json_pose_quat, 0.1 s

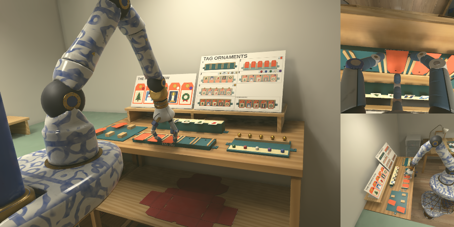R 503 -71 889, 23 0 -97, 42 90 10, 65, tips 0 -40 146, 35 20 147, -35 20 147. Base. Camera -402 -580 1248, 85 46 -24, 46 -89 -9
{"arm": {"position": [0.503, -0.071, 0.889], "rotation": [0.115, 0.217, 0.969, 0.025], "gripper": 0.065, "thumb": [0.000, -0.040, 0.146], "index": [0.035, 0.020, 0.147], "middle": [-0.035, 0.020, 0.147]}, "base": [0.000, 0.000, 0.000]}

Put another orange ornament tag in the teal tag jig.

{"arm": {"position": [0.503, -0.070, 0.895], "gripper": 0.066, "thumb": [0.000, -0.041, 0.147], "index": [0.036, 0.021, 0.147], "middle": [-0.035, 0.021, 0.147]}, "base": [0.000, 0.000, -0.001]}
